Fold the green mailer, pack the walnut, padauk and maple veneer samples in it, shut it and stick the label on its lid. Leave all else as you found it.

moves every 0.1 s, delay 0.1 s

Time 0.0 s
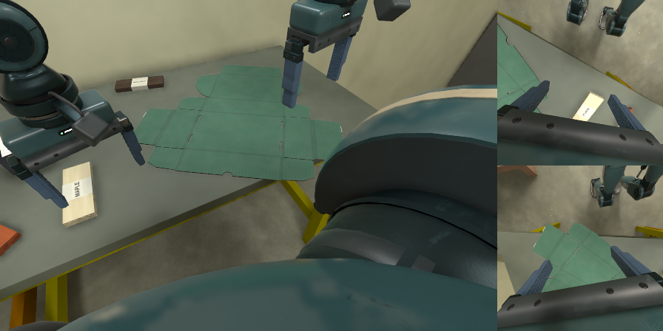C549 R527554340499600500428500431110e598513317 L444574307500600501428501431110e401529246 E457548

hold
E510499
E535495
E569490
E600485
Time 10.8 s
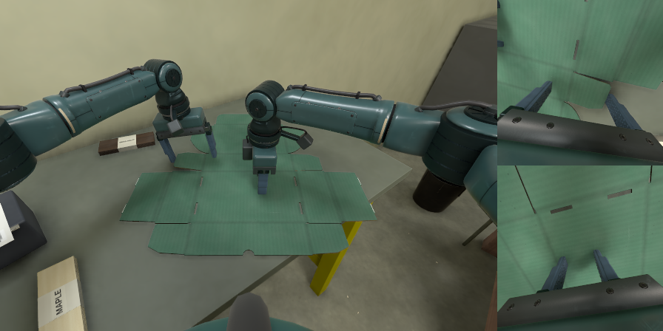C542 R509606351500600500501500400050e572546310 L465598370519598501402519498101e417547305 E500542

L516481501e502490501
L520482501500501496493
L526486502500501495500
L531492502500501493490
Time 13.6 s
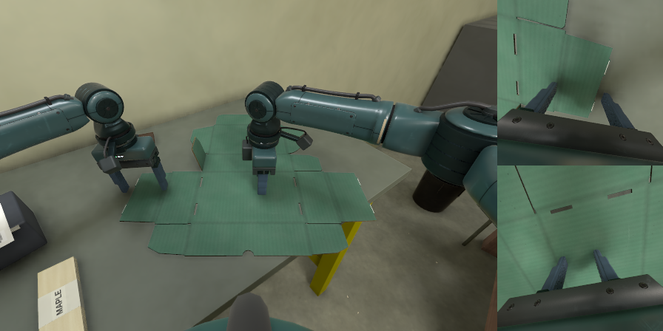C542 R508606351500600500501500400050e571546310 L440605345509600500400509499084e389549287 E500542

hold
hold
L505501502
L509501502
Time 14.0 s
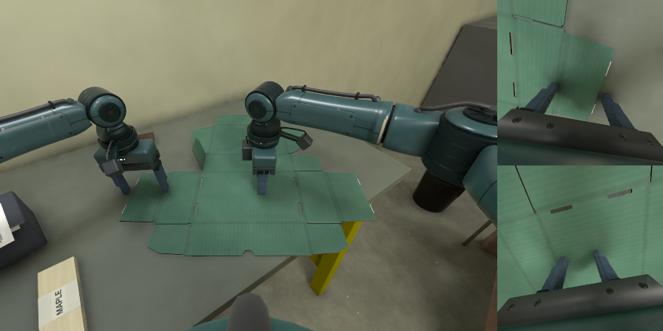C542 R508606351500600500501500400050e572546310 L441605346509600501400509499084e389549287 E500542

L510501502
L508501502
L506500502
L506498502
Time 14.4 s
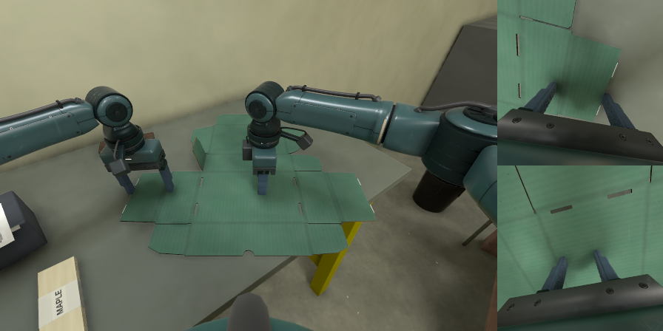C542 R509606351500600500501500400050e572546310 L443605346508600500400508498085e391549289 E500542

L506495502500501497500
L506492502500501494500
L507488502500500490500e494495495
L508485502500500489500
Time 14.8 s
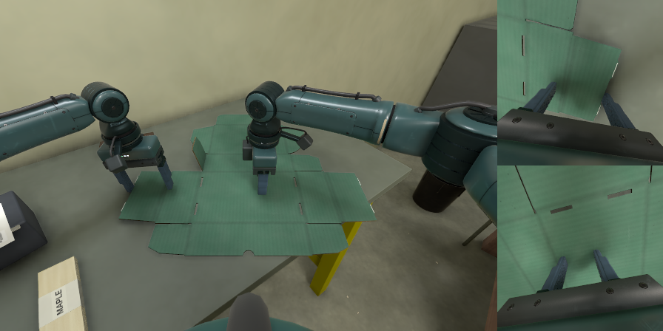C542 R509606351500600500501500400050e572546310 L444601346514599501401514498086e389548287 E500542

L509483502500501490500
L511483502500501492500
L516482502
L517482502
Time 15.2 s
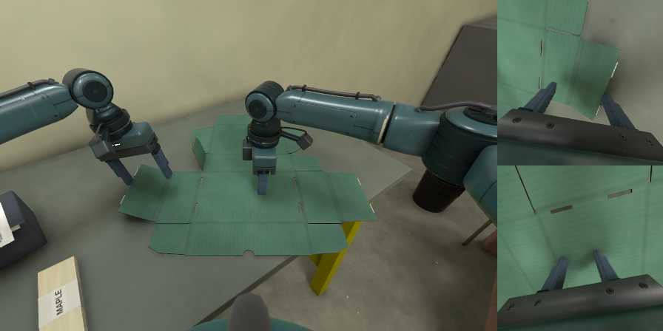C542 R508606351500600500501500400050e572546310 L447593346523597501403523499084e389546287 E500542

L496491502500500498500
L474503502
L473520502
L486530502
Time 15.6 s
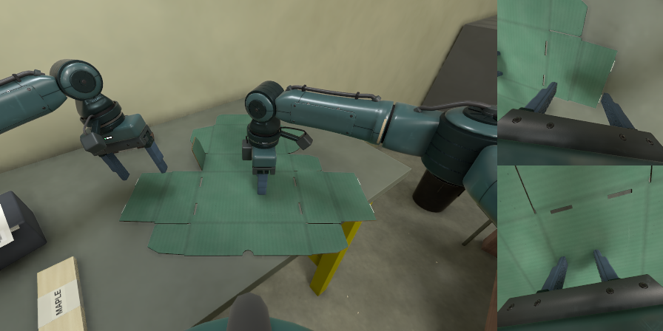C542 R508606351500600500501500400050e572546310 L441593346524597501403524499084e386546284 E500542

L498529501499500500500
L504520502
L508510502
L510502502
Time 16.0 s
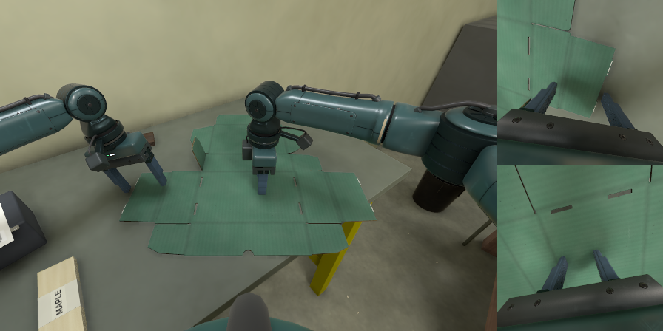C542 R508606351500600500501500400050e572546310 L442602346524597501403524499084e386550284 E500542

L510493501
L509486502e503491505
L509483502
L511484502500500500492
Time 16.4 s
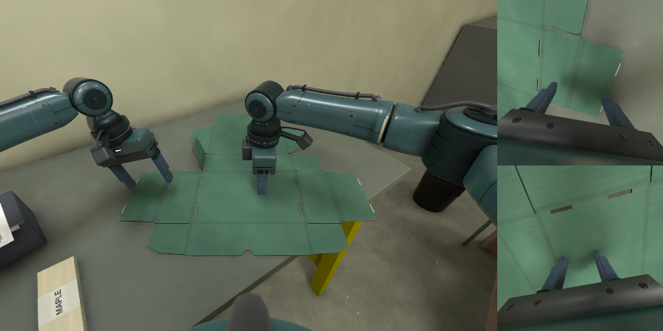C542 R508606351500600500501500400050e571546310 L446596346524597501403524499084e388547286 E500542

L513488502
L514491502499500501486
L515494502499500503500
L517498502500500505492
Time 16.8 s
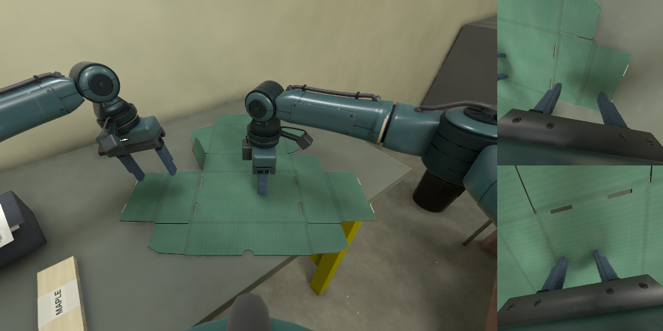C542 R508606351500600500501500400050e572546310 L452591346522597500403522499068e391545289 E500542

L517503502500500508500
L513506503500500510485
L503506503500500507500
L493504502499500503479
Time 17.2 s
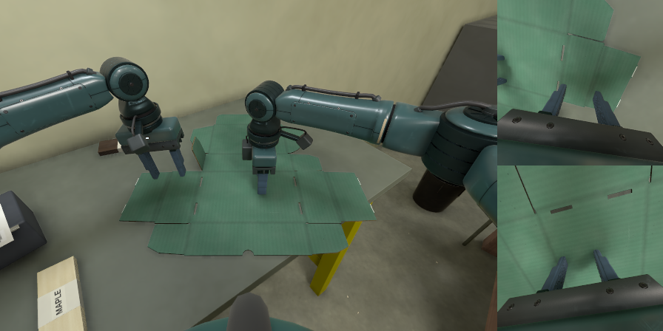C542 R508606351500600500501500400050e571546310 L457593346511599501401511499045e397544294 E500542

L487503501
L487503501500500500479
L487503502
L488503502
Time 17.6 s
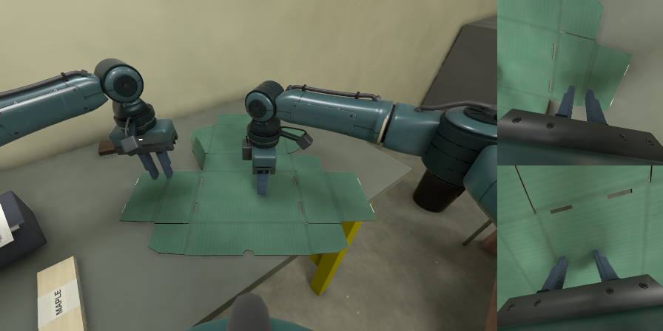C542 R508606351500600500501500400050e572546310 L452593346510599501401510499015e394544292 E500542

L493503502
hold
hold
L500501502499500500485
hold
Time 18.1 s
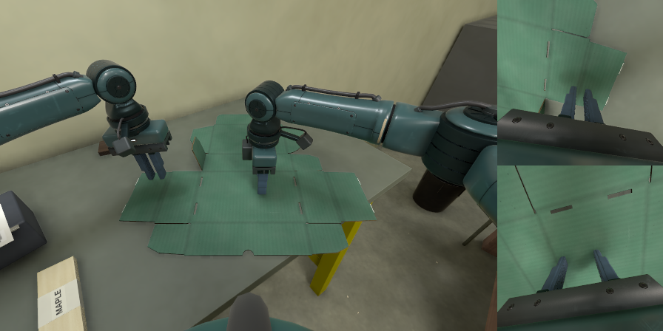C542 R508606351500600500501500400050e571546310 L450593346510599501401510499015e393544291 E500542

hold
hold
hold
hold
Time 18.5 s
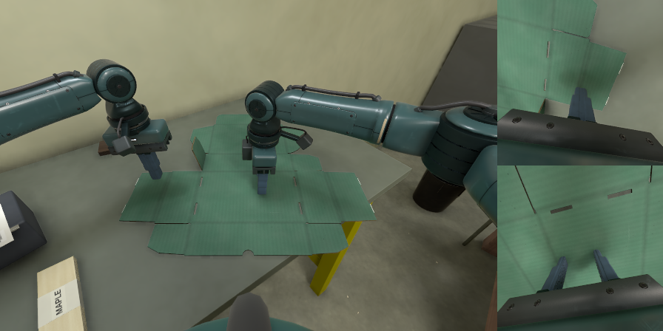C542 R508606351500600500501500400050e571546310 L450593346510599500401510499000e393544291 E500542

hold
hold
L500503503
L500504503
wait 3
L495504502500500500540
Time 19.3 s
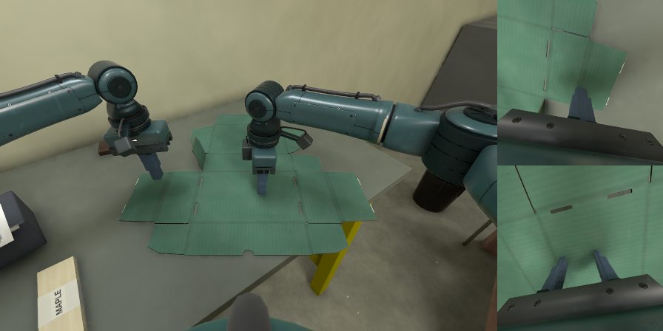C542 R508606351500600500501500400050e571546310 L450594346510599500401510499000e393545292 E500542

L491506502500500500540
L490507502500500500540
L490507502500500501540
L489507502499500501540
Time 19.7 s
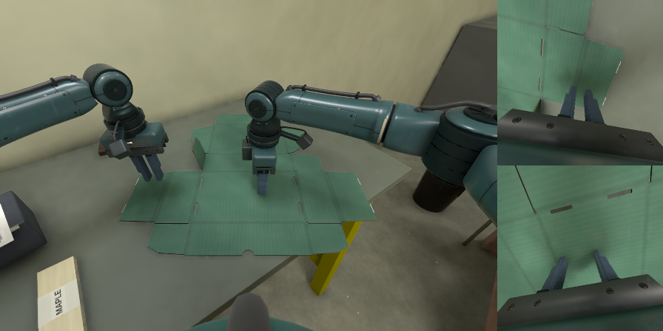C542 R508606351500600500501500400050e572546310 L447596346510599501401510499025e391545290 E500542

L489507501499500501540
L490507501500500500540
L490508502500500500536
L492510502e496499496
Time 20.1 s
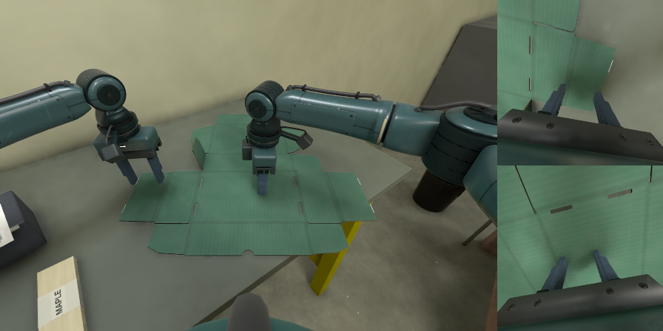C542 R508606351500600500501500400050e571546310 L442598346509600501400509499061e389546288 E500542

L495513502
L499516502
L501518502
L502512502
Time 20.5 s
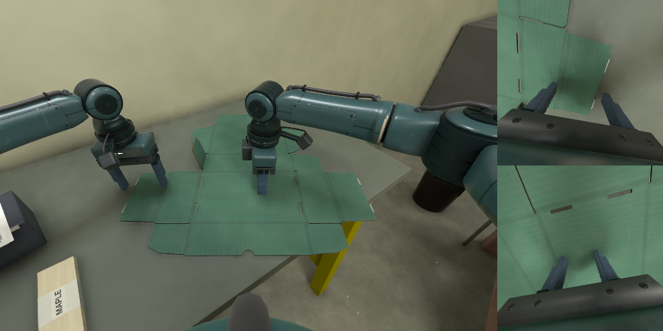C542 R508606351500600500501500400050e571546310 L441603346509600500400509499084e389548287 E500542

L501506501
hold
hold
L504503501
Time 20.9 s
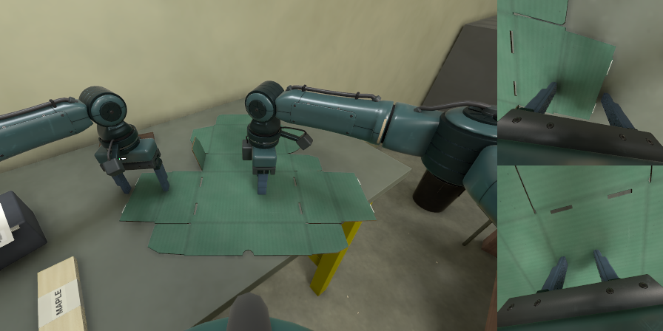C542 R508606351500600500501500400050e571546310 L441605346508600501400508499084e389548287 E500542

L508502501
L511502502
L510502502
hold
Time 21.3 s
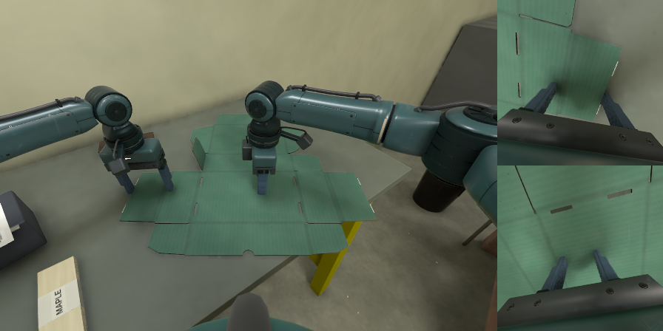C542 R508606351500600500501500400050e572546310 L443605346508600500400508498085e391548289 E500542

L506502502500501499500
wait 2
L505501502
L505500502
L505498502500501497500
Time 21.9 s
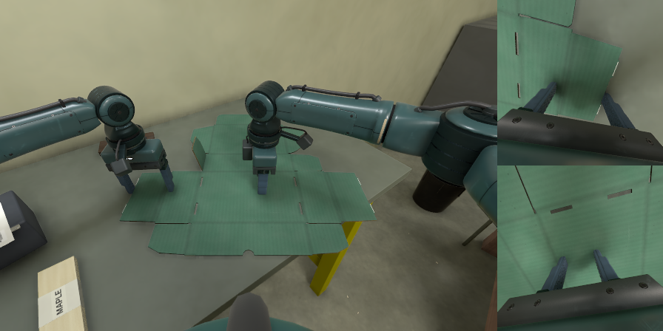C542 R508606351500600500501500400050e572546310 L443605346507600501400507498086e391548289 E500542

L505496502500500496500
L506494502500500495500
L506494502500501494500
L506494502500501494500
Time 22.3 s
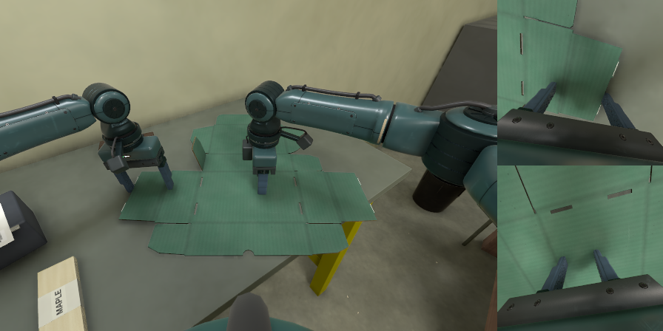C542 R508606351500600500501500400050e572546310 L443603346511599501401511498086e390548288 E500542

L506494502500500494500
L506495502
L506498502500501497500
hold
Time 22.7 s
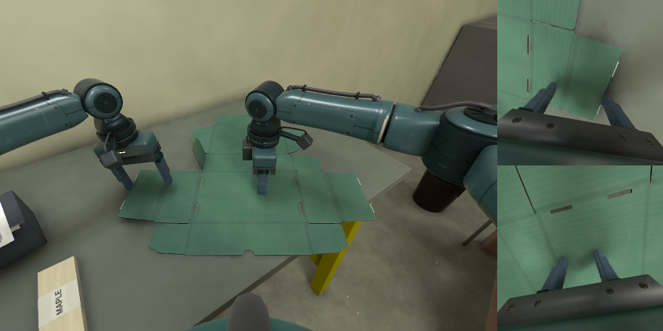C542 R508606351500600500501500400050e572546310 L444601346515599501401515498086e389547287 E500542

L506501502
hold
L506500502500500497500
L507496502500500494500
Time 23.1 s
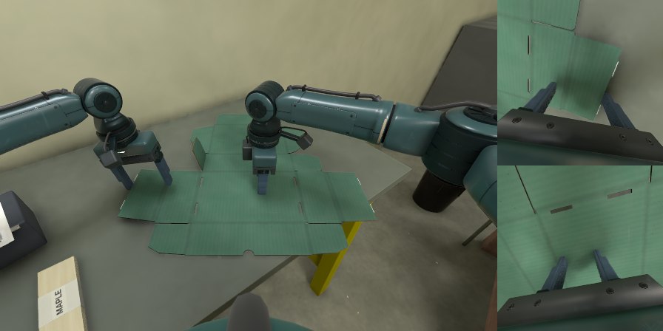C542 R508606351500600500501500400050e572546310 L444600346515599501401515498086e389547287 E500542

L508491502500501492500
L508489502500501493500
L509489502500501494500
L510489502
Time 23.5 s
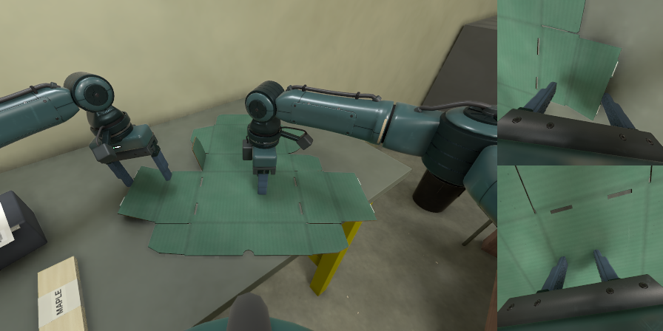C542 R508606351500600500501500400050e572546310 L445596346522598501402522499086e388547286 E500542

L512489502
L515489502
L516491502
L513496502
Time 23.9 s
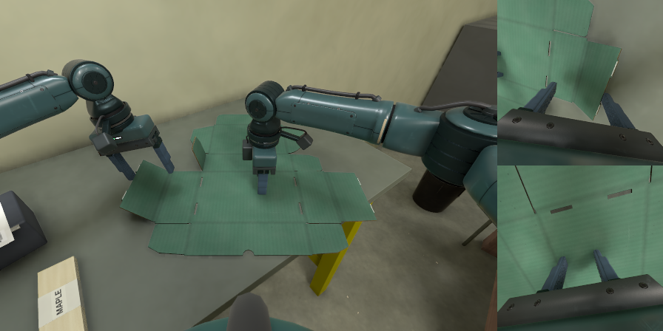C542 R508606351500600500501500400050e572546310 L448590346522597501403522499085e389545288 E500542

L508501502
hold
hold
L488506502
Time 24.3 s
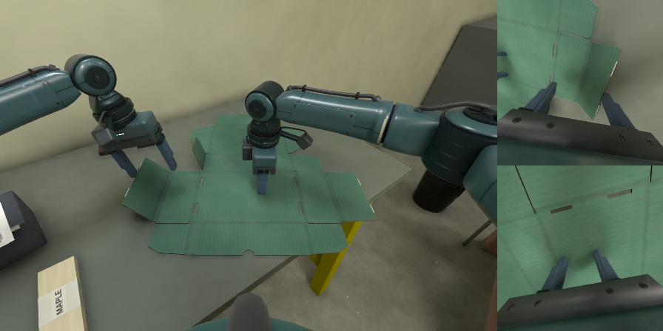C542 R508606351500600500501500400050e572546310 L449590346522597501403522499085e390545288 E500542

L473511502e486501485
L474521502
L486528501
L495522501499500500500
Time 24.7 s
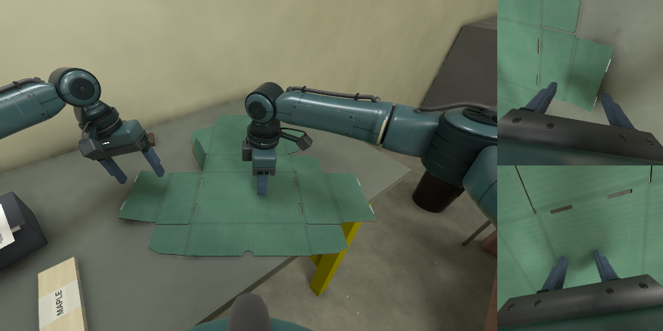C542 R508607351500600500501500400050e571546310 L440598346524597501403524499084e386548283 E500542

hold
hold
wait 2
L503508502
L506514502
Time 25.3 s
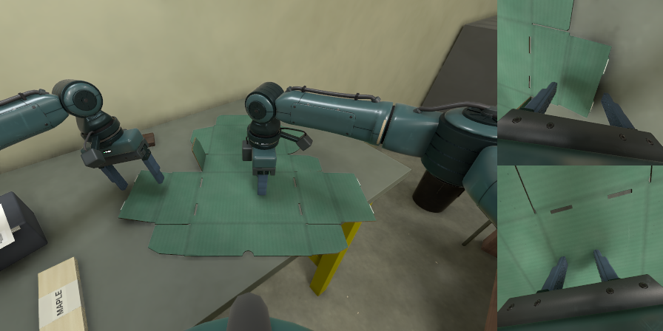C542 R508607351500600500501500400050e571546310 L440600346524597500403524499084e386549283 E500542

L509512502
L510504502
L508498502
L505493502
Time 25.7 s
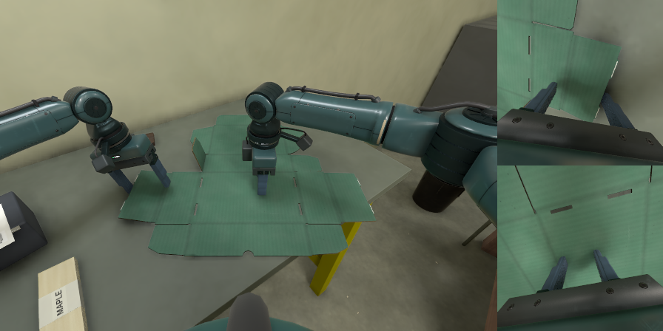C542 R508607351500600500501500400050e571546310 L443603346524597500403524499084e387550285 E500542

L505490502
L507488502
L510487502
L512487502500500499491
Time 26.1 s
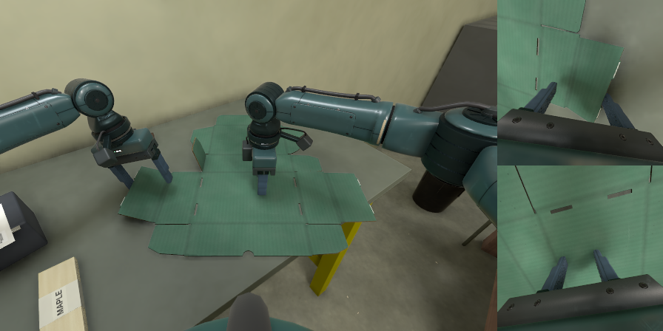C542 R508607351500600500501500400050e572546310 L445598346523597500403523499085e388548286 E500542

L514489502
L516492502500500499484
L518495502500500502500e509493510
Re500505500 L518498502500500505491
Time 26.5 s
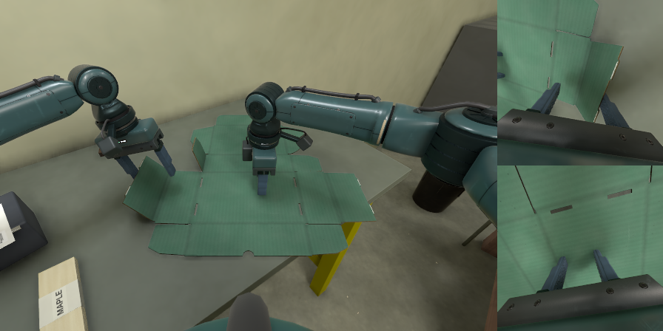C542 R508607351500600500501500400050e572546310 L451593346523597501403523499069e391546289 E500542

L518502502500500508500
L516506502500500510485
L506506502499500507500
L495504502499500502478
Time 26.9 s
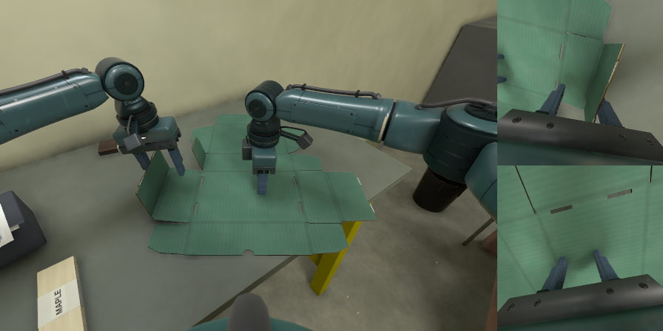C542 R508606351500600500501500400050e571545310 L457593346511599501401511499047e397543295 E500542

L489503502
L488503502500501499478
L488503502
L489503502500500500500
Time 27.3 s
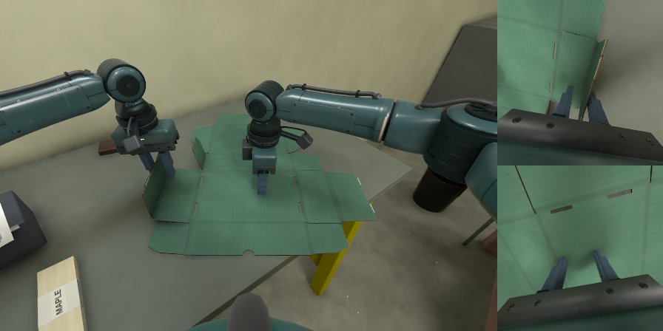C542 R508606351500600500501500400050e571545310 L452593346510599500401510499017e394544292 E500542

L493502502
hold
hold
L500502502499500500485
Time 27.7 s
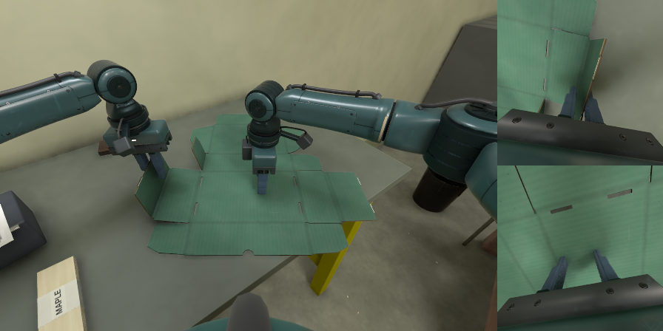C542 R508606351500600500501500400050e571545310 L450594346510599501401510499016e393544291 E500542

hold
hold
L501501502500500500500
hold
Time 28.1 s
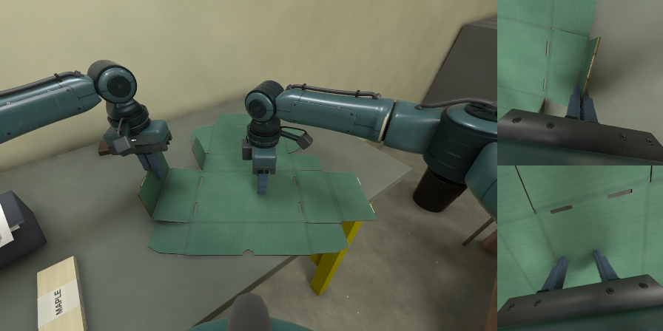C542 R508606351500600500501500400050e571545310 L450594346510599500401510499003e393544292 E500542

hold
L500502502
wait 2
L500496502
L501490502
L503485502
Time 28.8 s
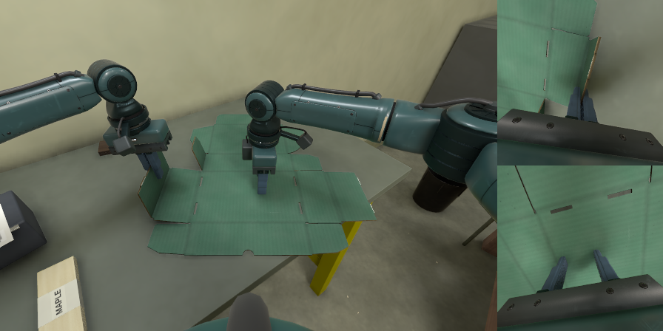C542 R508606351500600500501500400050e571545310 L450592346511599500401511499002e393543292 E500542

L504482502
L506481502
L508480502
L511479503
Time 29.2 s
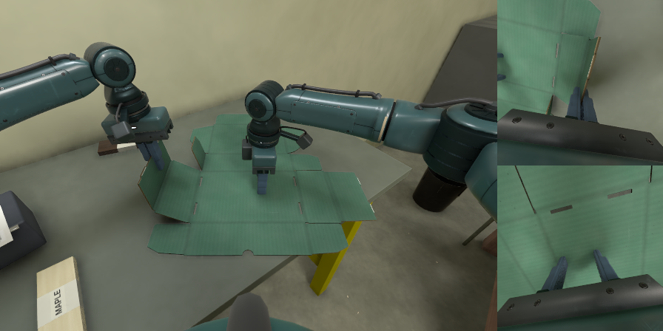C542 R508606351500600500501500400050e571544310 L453585346512599500401512499002e395540293 E500542

L514480503
L518480502
L521482502
L525486502e516489510
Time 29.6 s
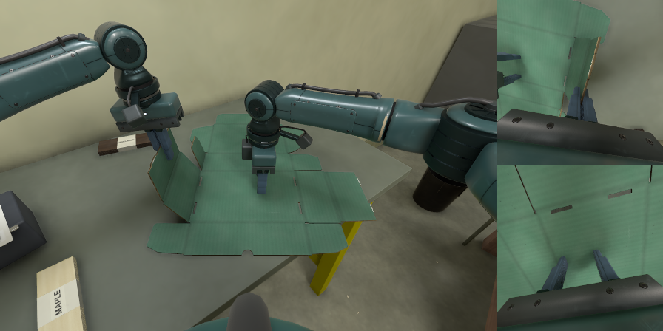C542 R508606351499600500501500400050e571544310 L461578346511599500401511499002e401538297 E500542

L526485503
L520488503
L511496502500500499533
L504498502
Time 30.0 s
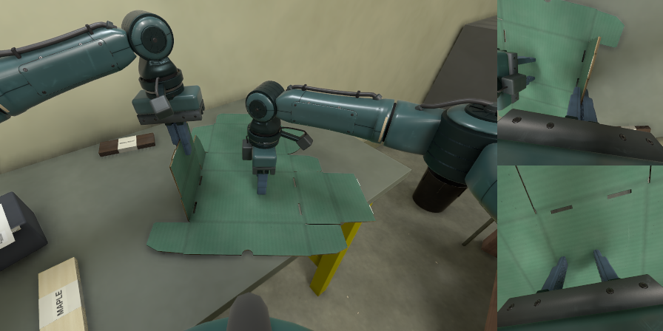C542 R508606351499600500501500400050e572545310 L470576346509600500400509499002e407536301 E500542

L502494502
L500488502
L500480501500500499525
L499476495500500500500
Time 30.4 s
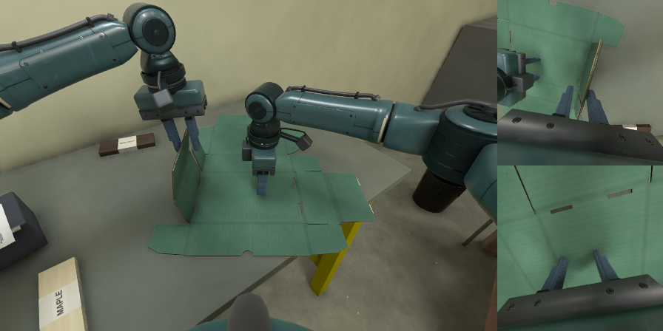C542 R508607351499600500501500400050e571545310 L470571346510599500401510499035e407533301 E500542

L496480487499500500540
L493492470499500500540
L491505453500500501540e472501482
L489513445499500501536e470504479
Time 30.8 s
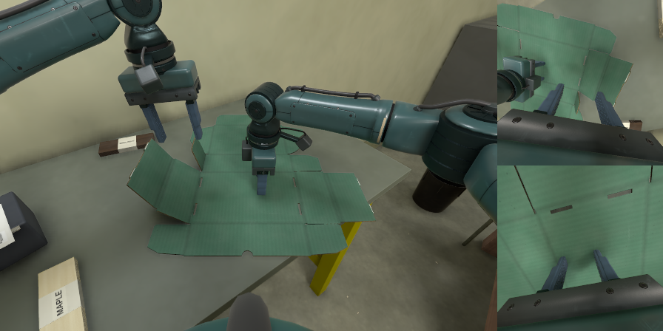C542 R508607351499600500501500400050e571545310 L468565336510599501401510499069e400532297 E500542

L489517447499500501500e472507479
L492530458e479512483
L494545471
L496555485498500501500
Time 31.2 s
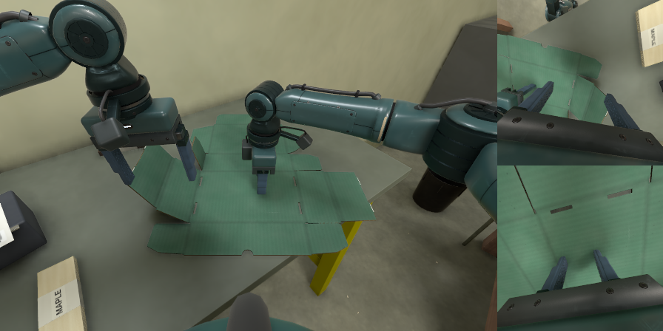C542 R508606351499600500501500400050e571545310 L465574316509600501400509499100e390536289 E500542

L496558495
L497553501
L497546503500500500500
L499535503
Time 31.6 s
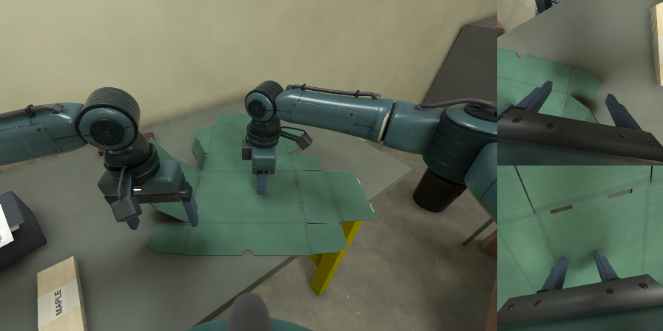C542 R508606351500600500501500400050e571545310 L463597313508600500400508499100e389546287 E500542

L501524502
L502513502
hold
hold
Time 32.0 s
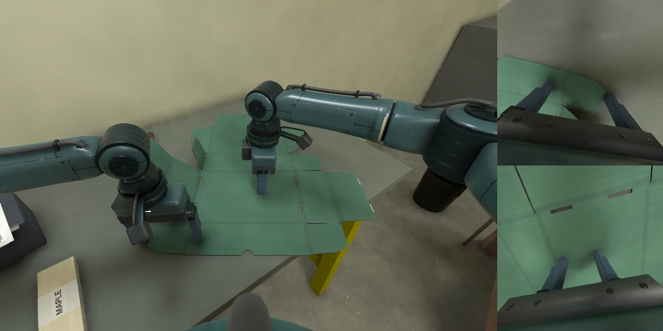C542 R508606351499600500501500400050e571545310 L463605314507600500400507499100e389549287 E500542

L503502503e501497502
L505502503
L508502503
L509502503
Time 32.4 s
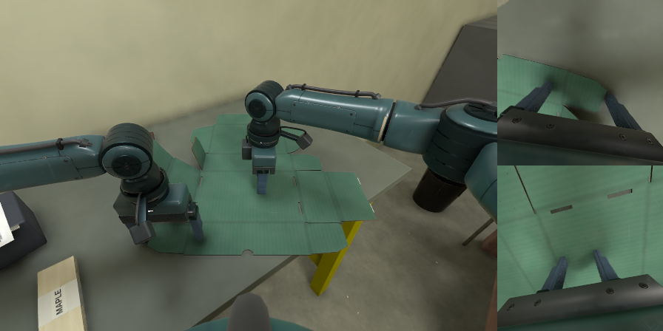C542 R508606351500600500501500400050e571545310 L464605314507600500400507498101e390548288 E500542

L508502502
L506502502500501498500
L505501502
L505500502
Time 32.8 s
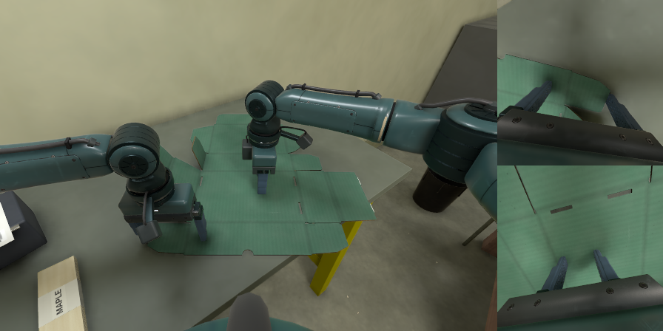C542 R508606351500600500501500400050e572545310 L465605314506600500400506498102e392548289 E500542

L505498502500501496500
L505495502500501495500
L505493502500501494500
L506492502500501493500
